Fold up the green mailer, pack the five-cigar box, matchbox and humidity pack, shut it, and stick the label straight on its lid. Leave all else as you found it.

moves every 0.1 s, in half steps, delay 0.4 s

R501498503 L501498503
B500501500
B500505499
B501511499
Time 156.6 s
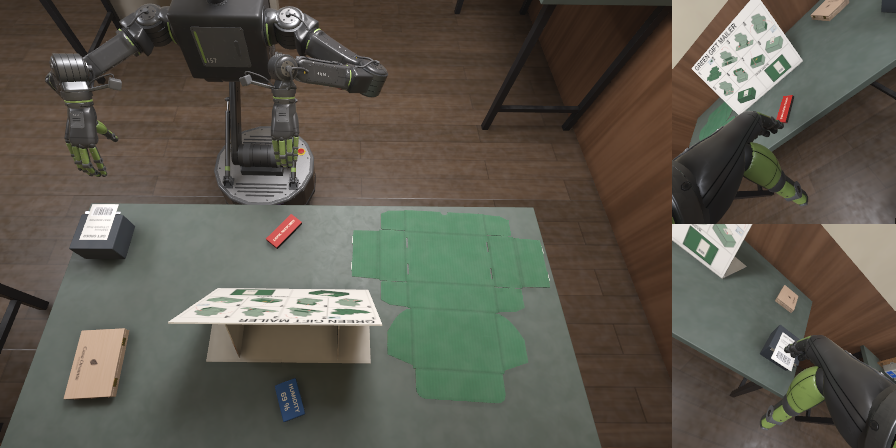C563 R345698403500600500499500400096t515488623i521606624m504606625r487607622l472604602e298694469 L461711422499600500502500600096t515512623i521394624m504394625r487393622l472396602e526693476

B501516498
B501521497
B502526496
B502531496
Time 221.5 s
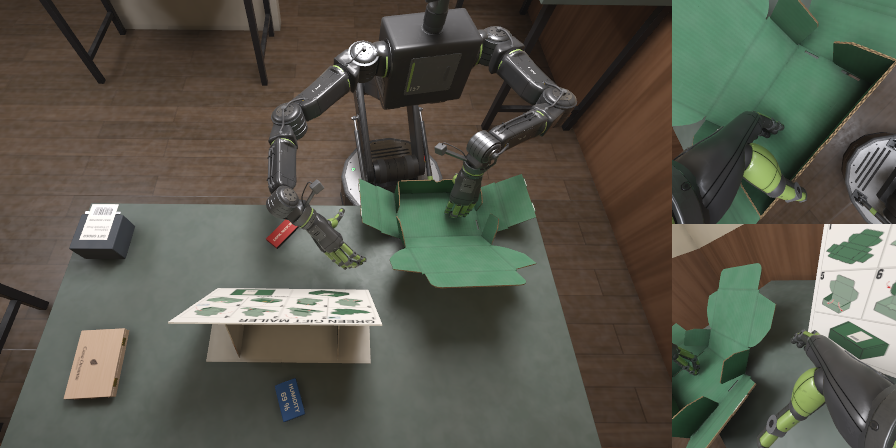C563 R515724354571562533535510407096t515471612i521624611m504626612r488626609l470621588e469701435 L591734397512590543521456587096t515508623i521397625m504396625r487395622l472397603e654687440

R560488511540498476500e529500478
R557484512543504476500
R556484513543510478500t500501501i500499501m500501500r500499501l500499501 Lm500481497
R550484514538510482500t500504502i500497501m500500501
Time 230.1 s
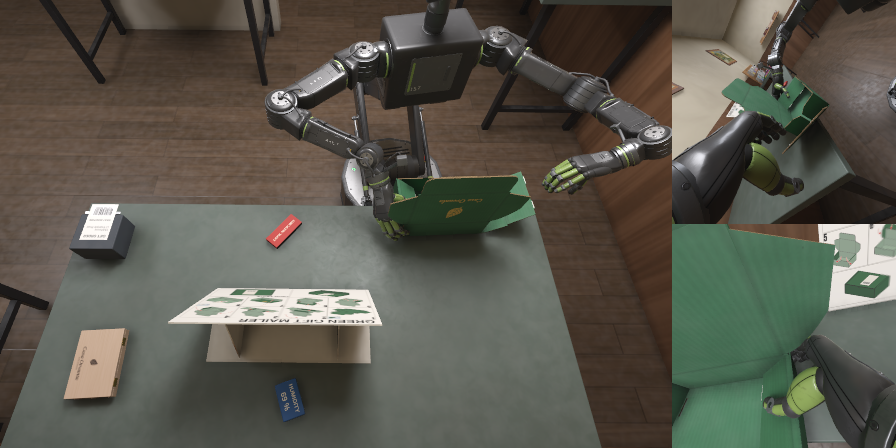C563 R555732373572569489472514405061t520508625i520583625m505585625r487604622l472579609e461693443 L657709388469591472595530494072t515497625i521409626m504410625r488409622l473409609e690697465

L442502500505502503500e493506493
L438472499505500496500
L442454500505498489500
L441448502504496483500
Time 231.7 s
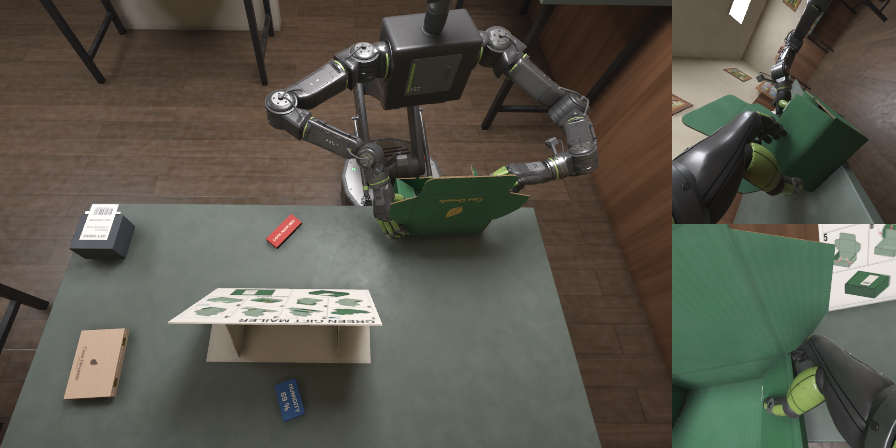C563 R555732373572569489472514405061t519508625i520583625m505585625r487604622l472579609e461693443 L613718386448580470585550487071t515497625i521412626m504409625r488409622l473411609e683713460

L488526504499492476500t502465492i500521497m500512498r500504500l500503500e510476499
L488530507501488467500t500510499i500498499m500500501r500502500l500501500
L484536506500486464500t499517501i500494500m500499501r500504500l500503500
L487540506501490469500t499522502i500491501
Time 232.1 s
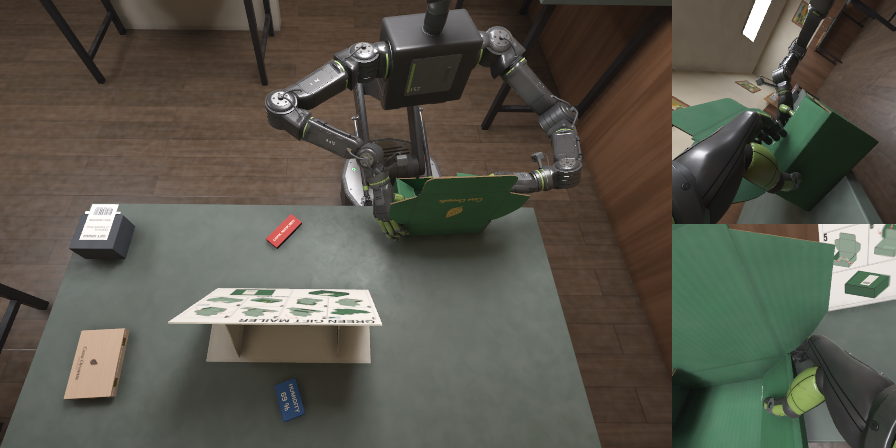C563 R555732373572569489472514405061t519508625i520583625m505585625r487604622l472579609e461693443 L607724385446578469584552485051t515482625i521417626m504415625r488413622l473411609e681717459

L499530504501492477500t499505501i501500501m500503500r500505500l500505500
L505522503501494484500t500496500i501502500
L508516503502496487500i501499500m500505500r500505500l500505500
L506514502502496489500t500495500i500499500
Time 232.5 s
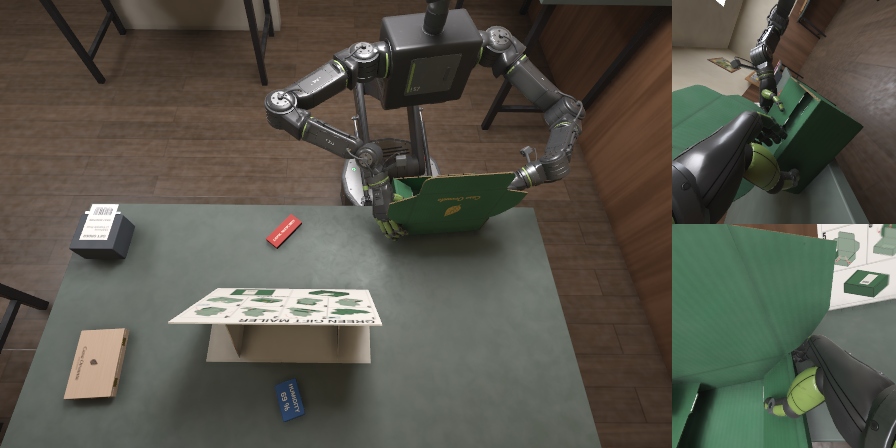C563 R554733373572569489472514405061t518508625i520583625m505585625r487604622l472579609e461693443 L605730385466588466594533492055t515488624i520417625m504418625r488416622l473414609e682712459

L506510502501496491500t500495500m499500500r500505500l500505500
L508508503501498491500m500499500
L509508501503498492500t500496500r500505500l500505500
L507508500503498492500t500496500r500504500
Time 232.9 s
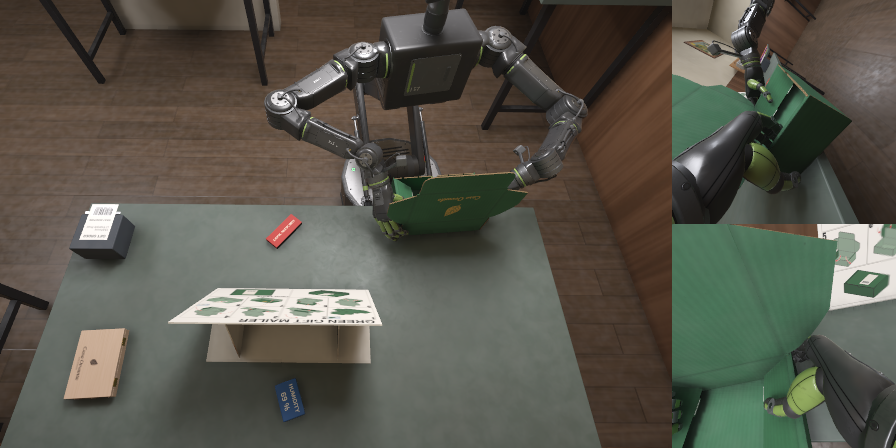C563 R554733373572569489472514405061t518508625i520583625m505584625r487604622l472579609e461693443 L606735386478592466597522497054t515487624i521416625m504421625r488421622l473420609e682710458

L506506502503498492500t500496500r500501500l500505500
L508504503502498494500t500496500
L509504501502498494500t500496500l500505500
L509502501502498494500t500496500
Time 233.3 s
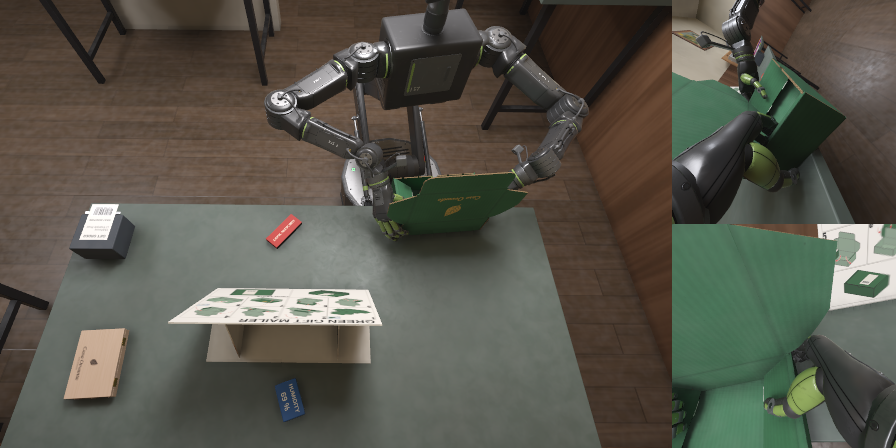C563 R554733373572569489472514405061t518508625i520583625m505584625r487604622l472579609e461693443 L607737386484593467599517499050t515483624i521415625m504420625r488426622l473425609e682709458

L507500500t500491500l500505500
L506500502t500491498i500505500m500503500r500498500l500490500
L508500503t502481494i500512499m500506499
L508500503t503472488i500519498m500510498
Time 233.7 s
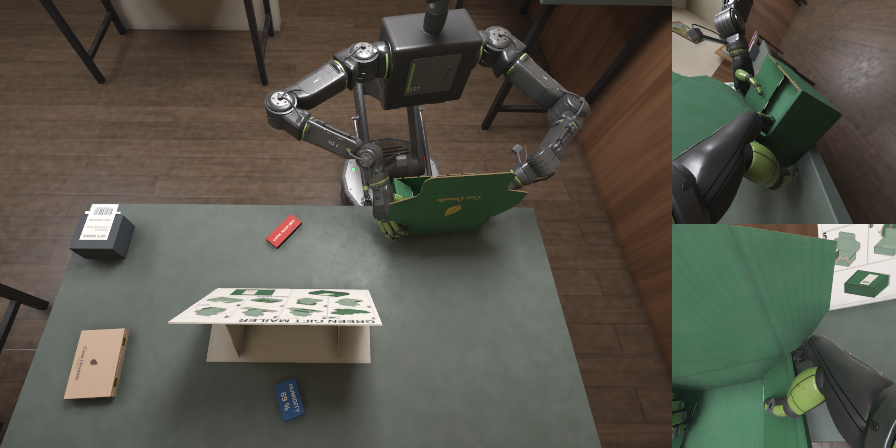C563 R555733373572569489472514405061t518508625i520583625m505584625r487604622l472579609e461693443 L608738386489594468599512500045t515478625i521415626m504420625r487425622l472431609e682708457

L506498502501500503500t503473487i499519497m500510497r500502499
L504496501t503475486i499519496m500510497r500503499l500501500
L504496501t503477488
L506496502499500502500t504473486i500524494m501515497r500505499l500503500
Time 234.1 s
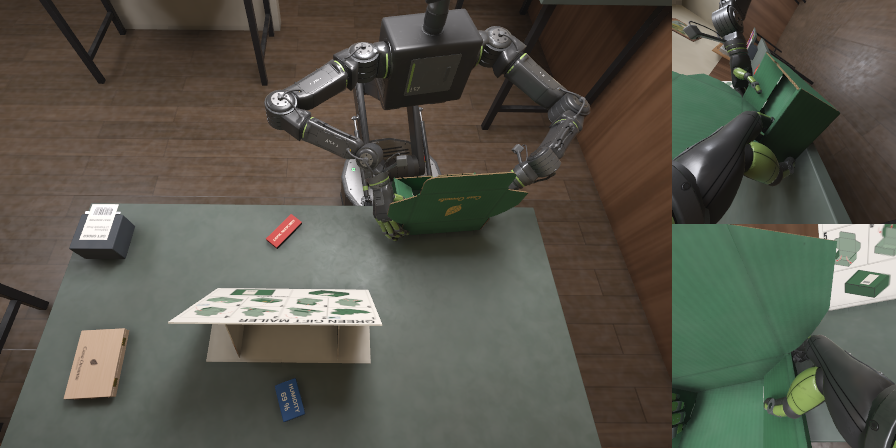C563 R555733373572569489472514405061t518508625i520583625m505584625r487604622l472579609e461693443 L609738386490594469599511501025t516463621i521421625m504423625r487423622l472423609e682707457

Lr500505499
Lt503473486i499523494m501515497r500505500l500502500
Lt503473485i499520495m500513497r500504500l500503500
L499496502t504473484r500503500
